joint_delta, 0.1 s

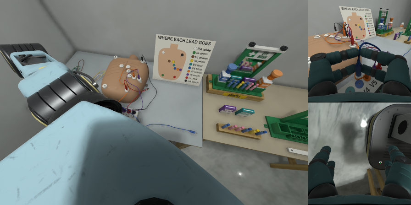R joints -43 7 0 58 -163 18 75, -52 -290 510, -5 0 -100, -5 100 0, 112, tips 19 -66 131, 19 66 131, -19 66 131, -19 -66 131. L joints 2 88 -115 103 74 106 69, 156 415 925, 98 -21 -4, -21 -98 -1, 0, tips 19 7 109, 19 -8 109, -19 -13 109, -19 9 108. Torso joints 759. Base. Head 40 62. Camera 98 43 1440, 36 30 -88, 64 -77 0

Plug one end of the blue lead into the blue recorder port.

Rt500500500i500500500m500500500r500500500 L492439501432526515510500t500489491i500516486m500515488r500485488 B500500500
